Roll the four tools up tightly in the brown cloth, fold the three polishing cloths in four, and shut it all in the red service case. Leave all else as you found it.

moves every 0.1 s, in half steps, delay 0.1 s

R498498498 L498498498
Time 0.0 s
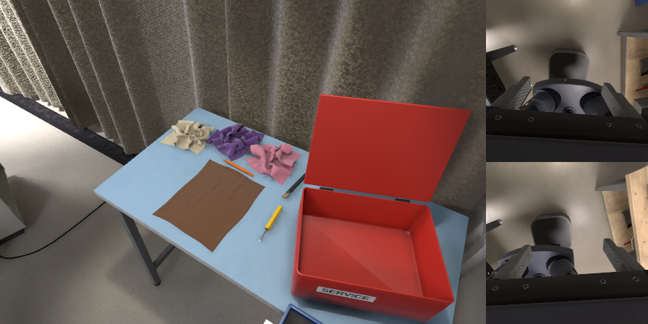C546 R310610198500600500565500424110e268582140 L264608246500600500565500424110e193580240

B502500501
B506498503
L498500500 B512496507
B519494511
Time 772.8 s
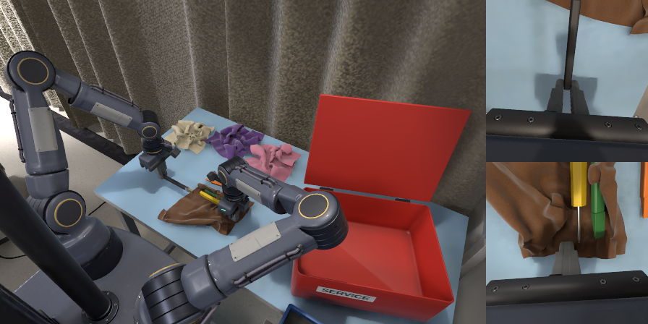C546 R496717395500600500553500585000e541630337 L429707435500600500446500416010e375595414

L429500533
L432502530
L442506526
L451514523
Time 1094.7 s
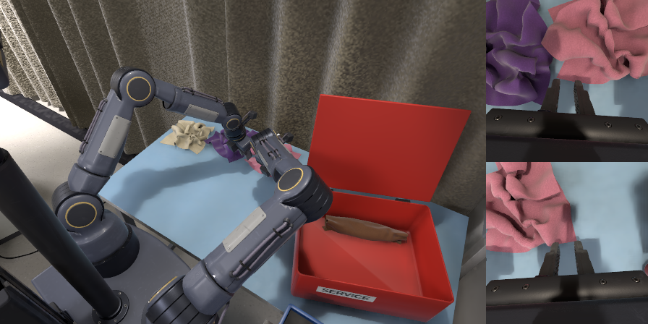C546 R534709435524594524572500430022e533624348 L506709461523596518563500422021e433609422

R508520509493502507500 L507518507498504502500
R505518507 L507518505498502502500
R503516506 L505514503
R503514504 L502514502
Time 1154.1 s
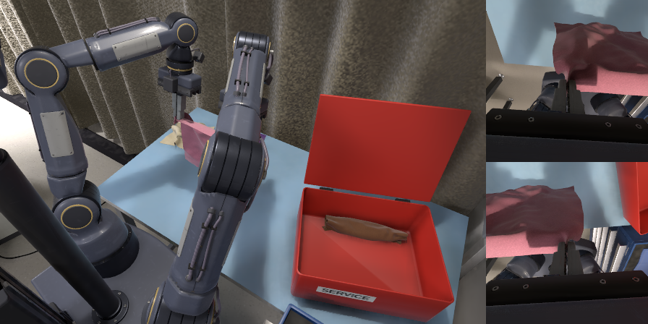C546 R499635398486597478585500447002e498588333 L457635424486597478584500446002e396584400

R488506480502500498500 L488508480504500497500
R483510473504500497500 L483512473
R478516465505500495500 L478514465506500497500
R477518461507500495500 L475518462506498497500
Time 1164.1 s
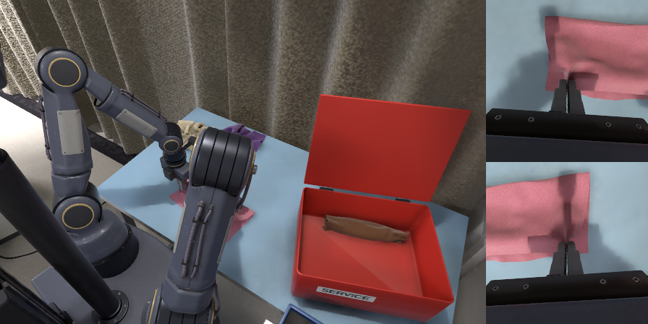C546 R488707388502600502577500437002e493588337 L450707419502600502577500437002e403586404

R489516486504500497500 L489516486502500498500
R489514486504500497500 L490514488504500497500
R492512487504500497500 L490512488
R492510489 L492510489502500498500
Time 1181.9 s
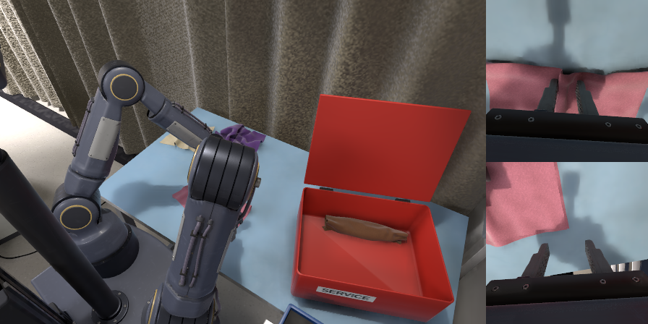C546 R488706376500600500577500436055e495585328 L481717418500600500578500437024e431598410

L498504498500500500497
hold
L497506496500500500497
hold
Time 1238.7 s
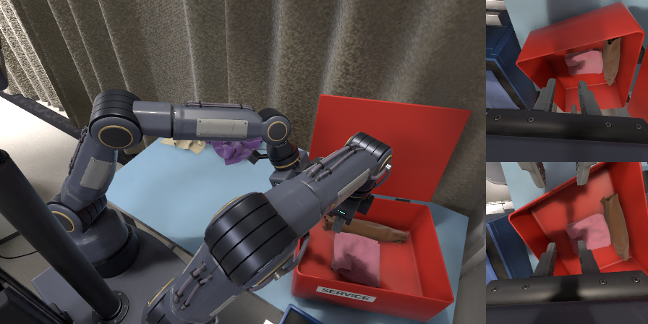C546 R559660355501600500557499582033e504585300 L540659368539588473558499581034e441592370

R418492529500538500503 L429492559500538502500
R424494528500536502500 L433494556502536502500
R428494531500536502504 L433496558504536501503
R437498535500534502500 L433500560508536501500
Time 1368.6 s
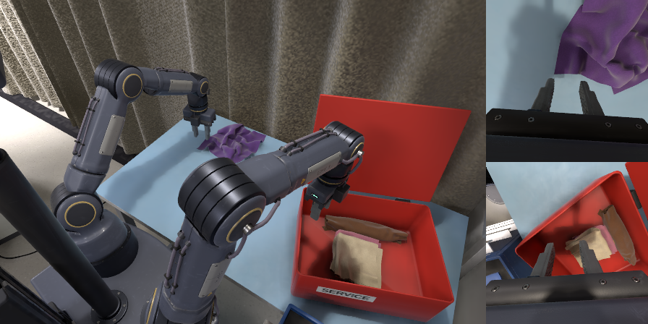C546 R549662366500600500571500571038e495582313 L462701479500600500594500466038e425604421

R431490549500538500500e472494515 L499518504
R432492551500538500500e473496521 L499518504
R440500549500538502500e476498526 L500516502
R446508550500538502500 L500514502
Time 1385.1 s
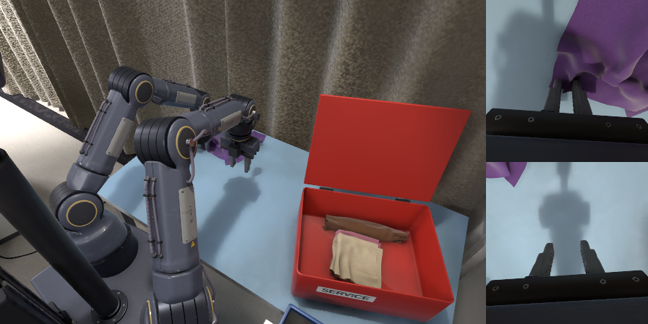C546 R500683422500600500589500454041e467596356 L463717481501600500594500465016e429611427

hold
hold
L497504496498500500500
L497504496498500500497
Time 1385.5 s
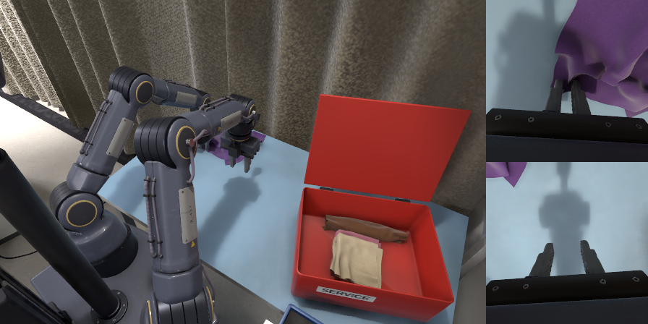C546 R500683422500600500589500454041e467596356 L463717481500600500594500465013e429612427

hold
L500506498500500500497
hold
hold
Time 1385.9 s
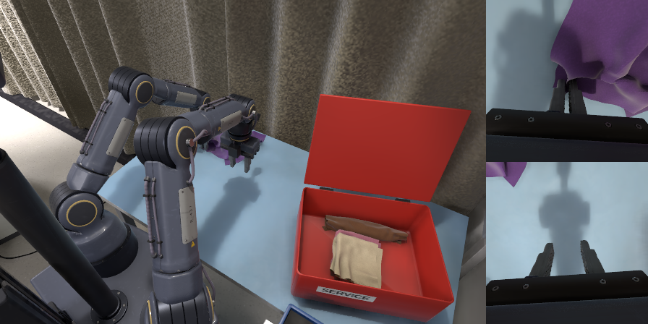C546 R500683422500600500589500454041e467596356 L463717481500600500594500465006e429612427

L498504498
L498504498500500500497
hold
L497504496500500500504
hold
L499504496500500502497
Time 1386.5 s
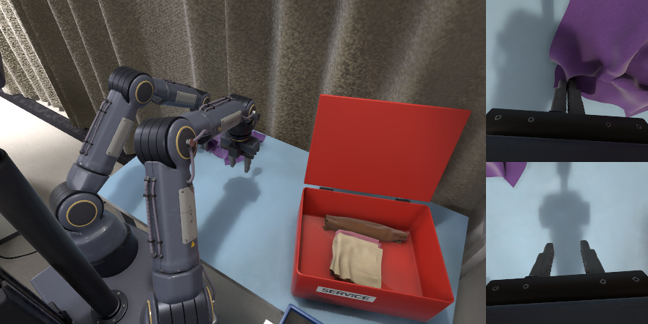C546 R500683422500600500589500454041e467596356 L463717481501600500594499465002e429612427

hold
hold
hold
L498506498
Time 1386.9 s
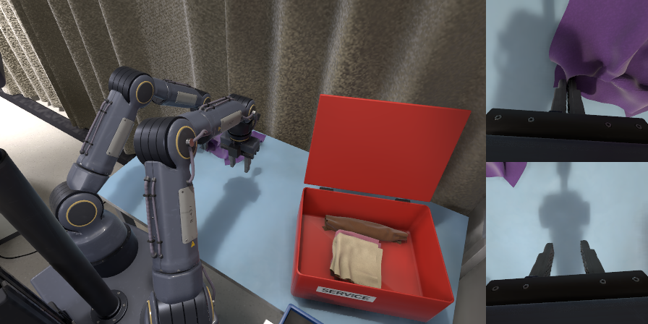C546 R500683422500600500589500454041e467596356 L463717481500600500594500465002e429612427

hold
L498504498
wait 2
R498500500 L497504496
R496502503 L495502497
R495504505 L491498497
R493506509 L487496498
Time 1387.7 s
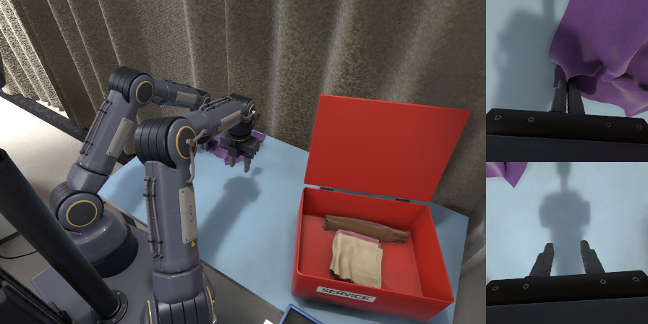C546 R500684422500600500589500454041e467597357 L463717481500600500594500465002e429611427

R490508514 L485492496
R489510516e491516520 L483490495
R485512519 L481490495
R484512523 L479492494500498500500
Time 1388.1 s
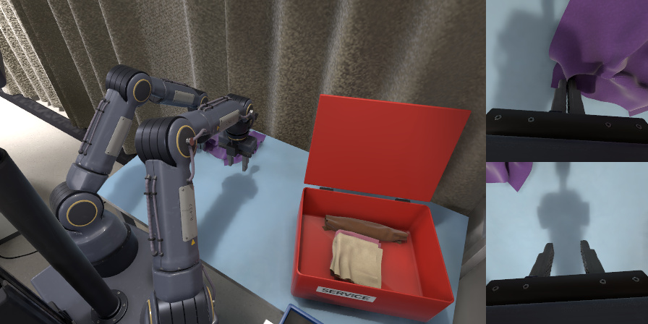C546 R498686426500600500589500454041e465600360 L460716480500600500594500465002e427609426

R482512525500502500500 L476494492500496500500
R484512525500504500500 L474496490500494500500
R482514527 L472496491
R481514530502504500500 L472498491500496500500
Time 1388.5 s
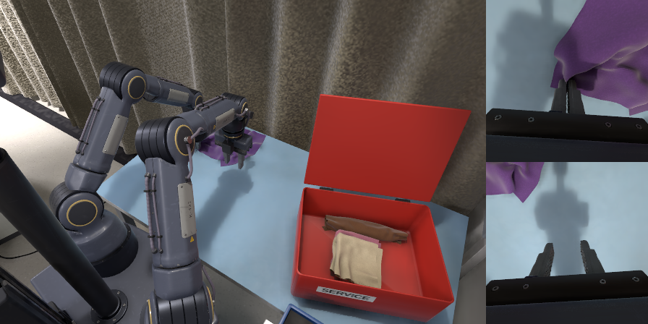C546 R494689431500600500588500452041e464604364 L454715479500600500595500468002e424607425

R480514528 L472498491500496500500
R482512527500504500500 L472498489500494500500
R482512527500504500500 L472496489
R480514528 L472496491500496500500
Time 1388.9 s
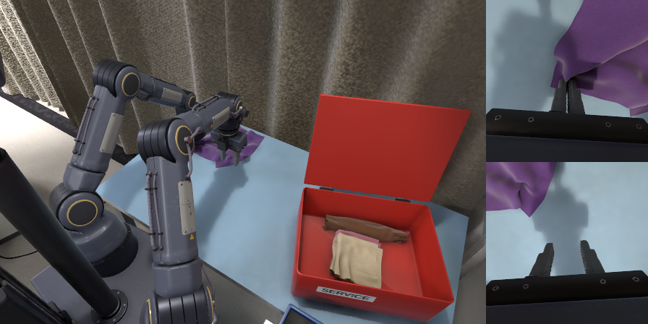C546 R490691438500600500587500450041e463609369 L449715478500600500596500471002e421604424

R480514528502504500500 L470498491500496500500
R482512527 L472498491500494500500
R484512525 L476498490
R485510521500502502500 L480498491500496500500
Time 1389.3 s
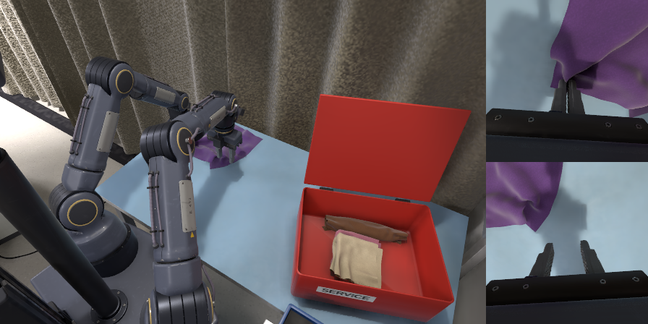C546 R487694443500600500585500448041e463613372 L444715476500600500596500473002e418603424

R490506514 L484498493
R495502509500502500500 L491496495
L495496497
L497498496
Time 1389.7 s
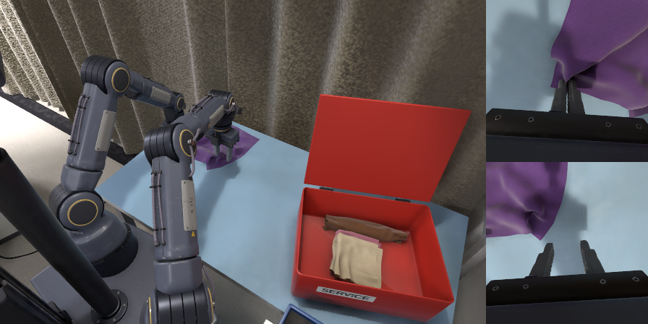C546 R485696447500600500585500447041e463616374 L440715475500600500597500475002e416602423

hold
hold
hold
R498500498502496500500
R496502501502492500500 L502498498500500498500
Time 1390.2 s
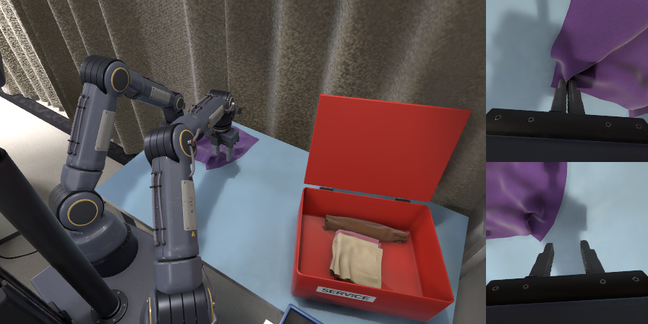C546 R485696447500600500585500447041e463617375 L440714475500600500597500475002e416602423

R492506503500484500500 L502498498499498496500
R489510506500478500500 L500498498499498492500
R485512507500472500500 L500496498499500492500
R483514507500468500500 L500496498498500490500
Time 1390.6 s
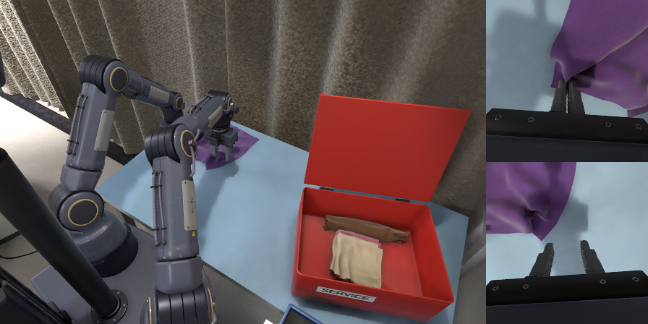C546 R483698449500600500591500458041e463618375 L440715475504600499597496476002e414602424

R483514509500466500500e496518511 L500496498498500490500
R484514511502464500500 L500496498498500488500
R483514509502464500500 L500496498498500488500
R483516509500464500500 L501498496498498488500
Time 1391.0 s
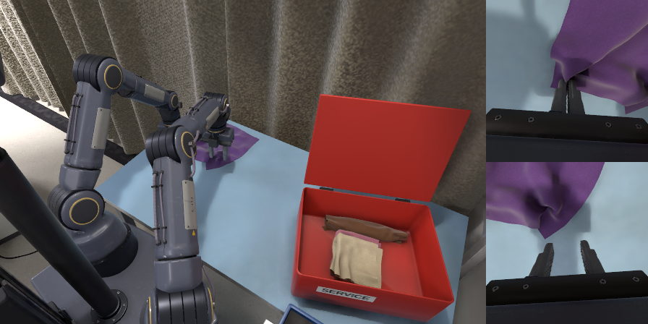C546 R479701451500600500598500481041e462621377 L440714476511599497596489475002e410601425

R483520509500466500500 L500498498498498490500
R483522509500468500500 L500496498499500492500
R481526509502470500500 L500496498499500492500
R483530509502472500500 L501498496499500492500
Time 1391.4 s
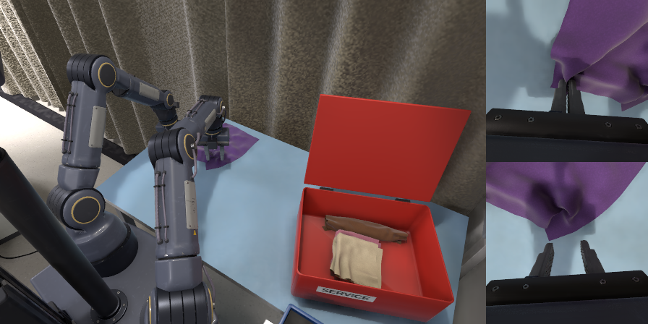C546 R476705454500600500600500506041e462624379 L440714476517598496595482476002e406601426

R487530506500478500500 L501498496499500494500
R491528506500484500500 L502498498499500496500
R494524503500490500500 L500498498
R498522498500494500500 L500498498500500498500
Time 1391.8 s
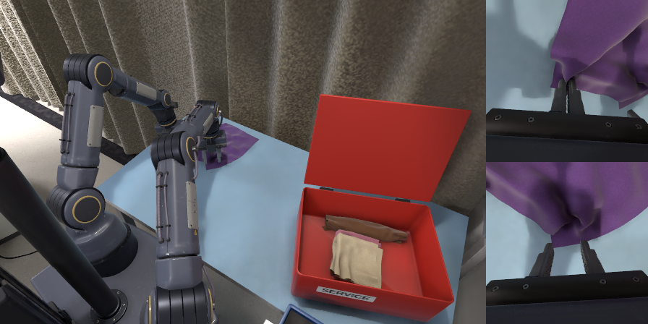C546 R473712456500600500598500520041e462629381 L440714475521598495595478476002e405601427

R500518498
R500514498
R500510498
R499506496
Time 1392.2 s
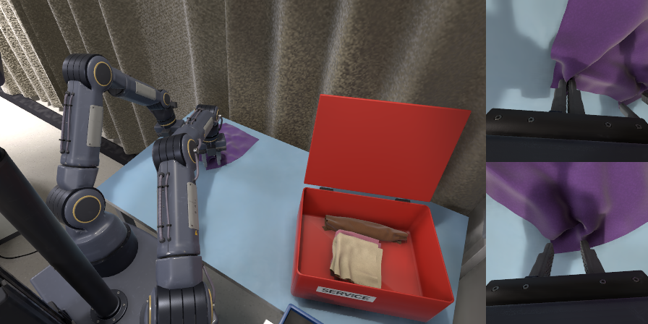C546 R473716456500600500598500522041e462630382 L440714475522597495595478476002e404602427

hold
hold
hold
R502500498
R502502498
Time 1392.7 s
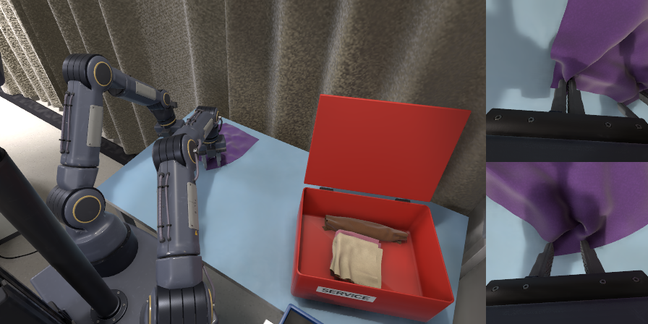C546 R473716456500600500598500522041e462630382 L440714475522597495595478476002e404602427

R500504498
R500504498
R500504498500500502497
R499506496
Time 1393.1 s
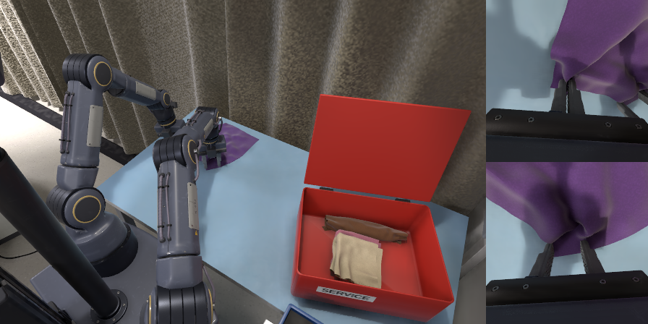C546 R473717456500600500598500522041e463631382 L440714475522597495595478476002e404601427

R499506496500500500500
R499506496500500500509
R499504496500500500500
hold
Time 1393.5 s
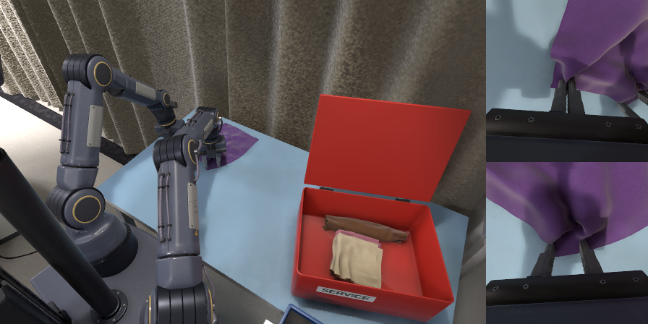C546 R473717456500600500598500522038e463631382 L440714475522597495595478476002e404602427

R501504496500500500497
hold
hold
hold
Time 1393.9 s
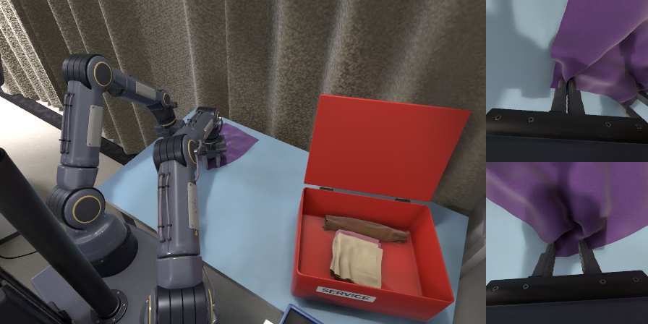C546 R473717456500600501598500522035e463631382 L440714475522597495595478476002e404602427

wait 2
R501506496500500500497
R501506496500500500496
hold
R499504496
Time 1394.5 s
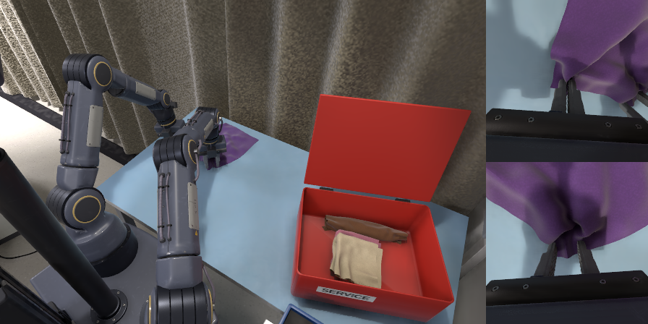C546 R473717456500600501598500522031e463631382 L440714475522597495595478476002e404602427

R499504496500500500497
R499504496500500500496
hold
R501506496
hold
hold
R501504496
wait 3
R501506496
hold
hold
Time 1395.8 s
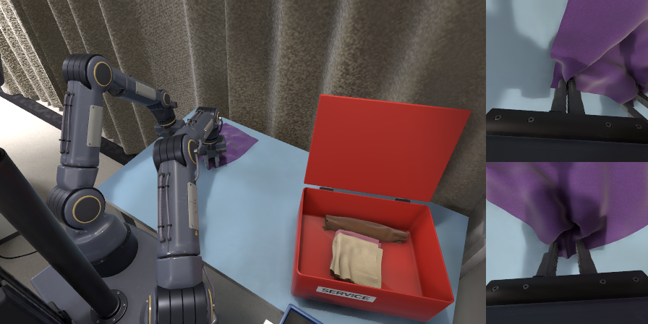C546 R473717456500600501598500522027e463631382 L440714475522597495595478476002e404602427

hold
hold
R501504496
hold
hold
hold
R501506496
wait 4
R501504496
hold
hold
R501506496
hold
hold
hold
R501504496
hold
hold
R501506496
hold
hold
hold
R501504496
hold
hold
R501506496
hold
hold
hold
R501504496
hold
hold
R501506496
hold
hold
hold
R501504496500500500496
hold
hold
R501506496
hold
hold
R499504496500500500497
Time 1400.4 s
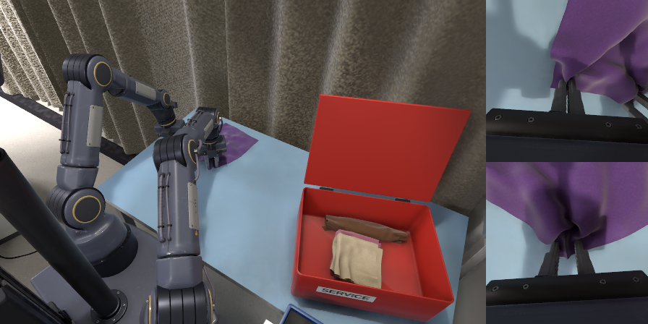C546 R473717456500600501598500522023e463630382 L440714475522597495595478476002e404602427

hold
R499506496
hold
hold
hold
hold
R501504496
hold
hold
R499506496
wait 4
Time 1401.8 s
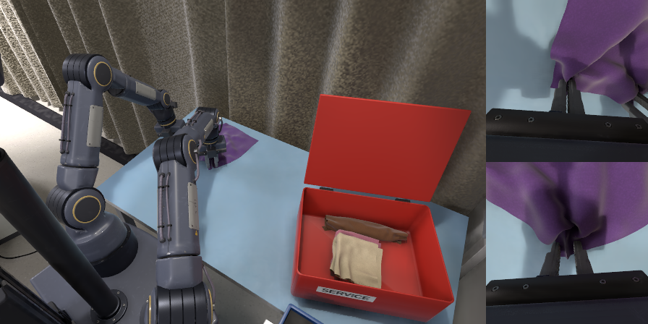C546 R473717456500600501598500522020e463630382 L440714475522598495595478476002e404602427

hold
R501504496
hold
hold
R499506496
hold
hold
hold
hold
hold
R501504496
hold
hold
R499506496
hold
hold
hold
hold
hold
R501504496
hold
hold
R499506496
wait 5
R501504496
hold
hold
R499506496
hold
hold
hold
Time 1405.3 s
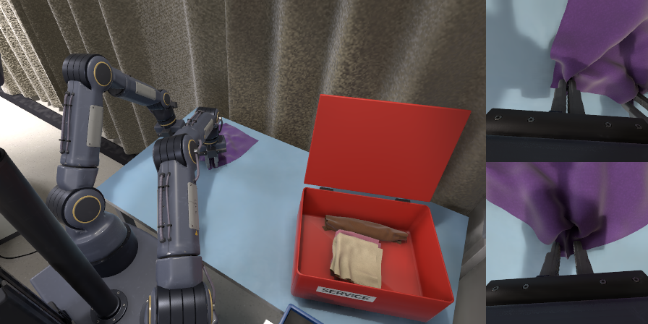C546 R473717456500600501598500522020e463630382 L440714475522598495595478476002e404602427

R501504496498500500496
hold
R499506496
R499506496
hold
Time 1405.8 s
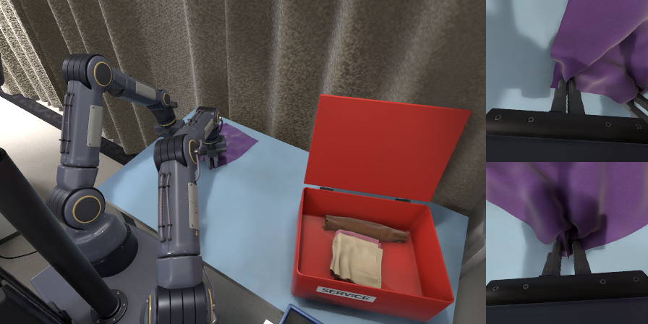C546 R473717456500600500598500522016e463631382 L440714475522598495595478476002e404602427

hold
R499504496500500500497
hold
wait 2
R501506496500500500497
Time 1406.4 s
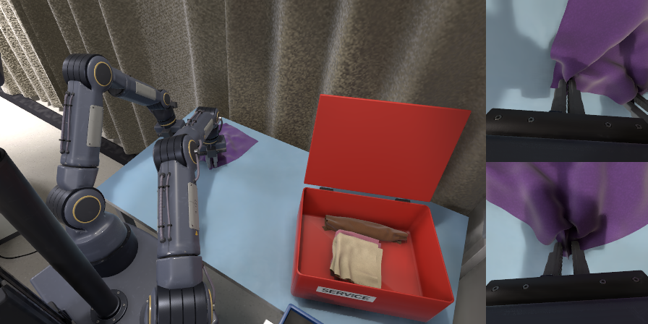C546 R473717456500600500598500522014e463631382 L440714475522598495595478476002e404602427

R501506496500500500506
R501504496
hold
R499504496500500500506
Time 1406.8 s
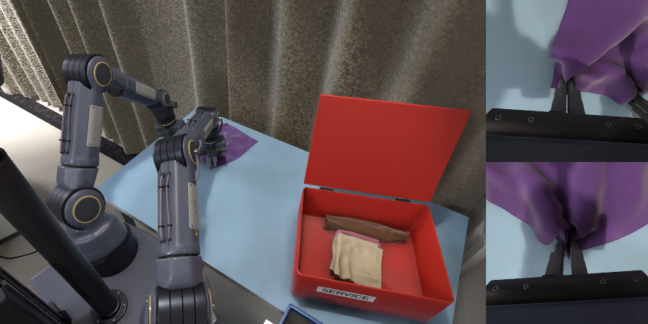C546 R473717456500600501598500522010e463631382 L440714475522597495595478476002e404602427

R499506496
hold
hold
R499504496500500502506
hold
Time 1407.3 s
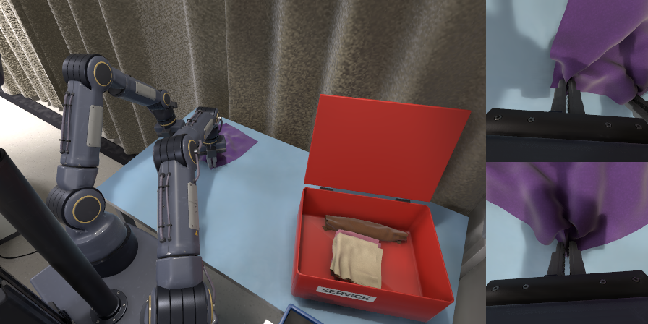C546 R473717456500600501597499522003e463631382 L440714475522597495595478476002e404602427

hold
R501506496
R501506496500500500492
hold
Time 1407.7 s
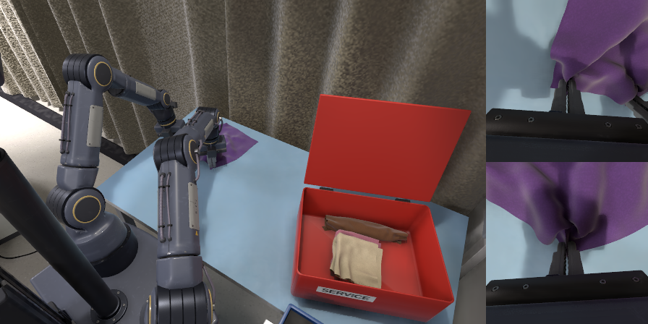C546 R473717456500600501597500522002e463631382 L440714475522597495595478476002e404602427

hold
hold
R501504496
hold
hold
R501506496
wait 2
R501504496500498500500 L500498498500502500500
R503500495500496500500 L499494496500502502500
R505494493498490500500 L499490496501504504500
R508488490498484500500 L499486496501508506500
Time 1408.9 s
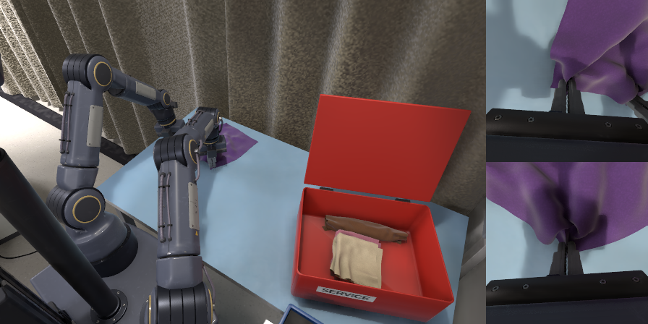C546 R473717456500600501597500524002e463630382 L440714475521598495594478475002e404601427

R510480490500478500500 L497484496501510508500
R512474488500474500500 L495480495503512508500
R512466486500472500500 L496474490503514508500
R511462482498472500500 L496470489502514510500
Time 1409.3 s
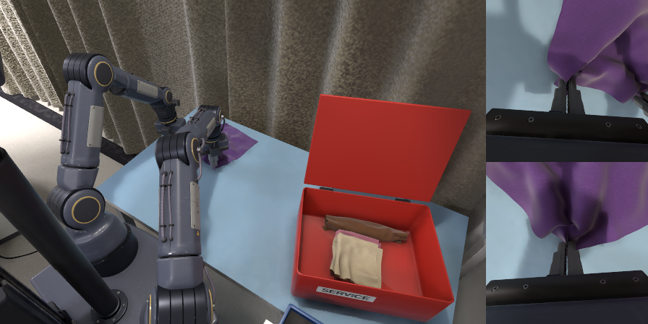C546 R475713454500600500592500540002e465626380 L439710475515599495593484468002e405599424

R508458478498474500500 L497464484502514510500
R506454477496474503500 L497458480502512510500
R503450473496476503500 L496452476500512510500
R505446471496478503500 L497450474500512510500
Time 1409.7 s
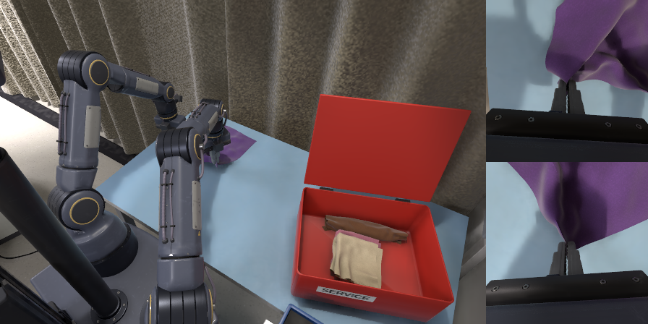C546 R477704450499600498583502556002e467619377 L439703472508600495591491459002e405595419

R503446469498478502500 L497448472499512508500
R503444469499476504500 L497446470499512508500
R505444469497478505500 L497446470499510508500
R506442466496480503500 L499444470499510508500
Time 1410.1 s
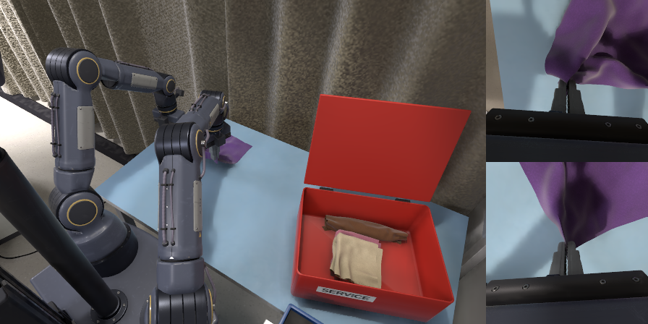C546 R477693444497600497573505569002e470611371 L438692467502600494587496452002e403590412

R506442464496482503500e503468473 L500444467497508509500
R504440463496484503500e503470471 L504442465497506507500
R507440460496488503500e507470470 L506440462497504505500
R511438457496490503500e510466466 L507438460496504503500
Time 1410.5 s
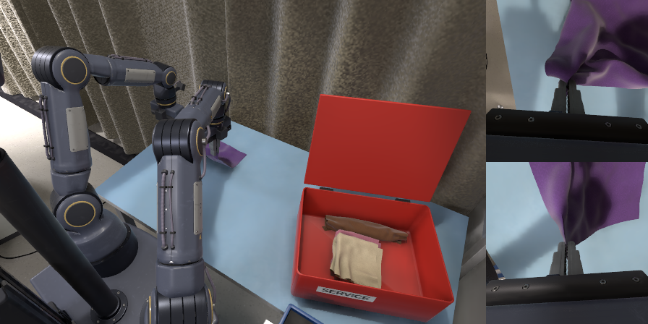C546 R479682438496600494564508577002e471604365 L438681460496600493585499447002e399587406

R511438456496490503500 L507438458496502503500
R511436456496490503500 L507438456496500503500
R509438456494490503500 L507438456496500503500
R510438454496492503500 L509438456496500503500
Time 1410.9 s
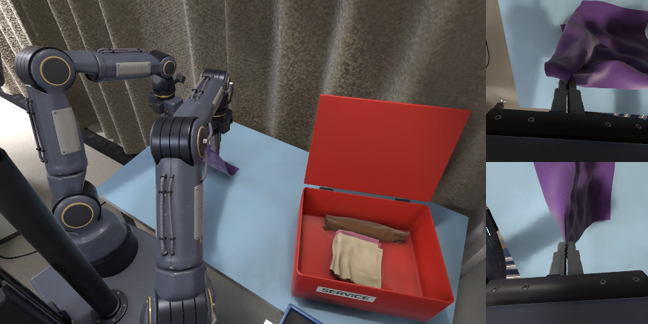C546 R481669429494599491558511581002e473597357 L439668452495599491585500447002e394584400

R510442452496494503500 L508442454496500503500
R511446449496494503500 L509446450496500503500
R513452445 L511450445
R514456441498496500500 L512456443
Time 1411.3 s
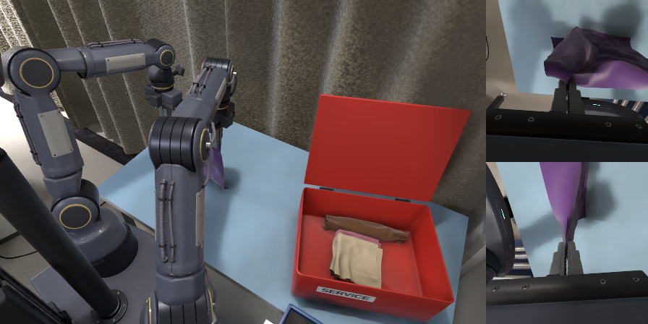C546 R483657420493599488554514583002e475591348 L441657443493599489585500447002e389583396

R515458436 L511460437
R515462432 L513464433
R513468433e505474438 L513468435
R513474435e504478440 L511472435
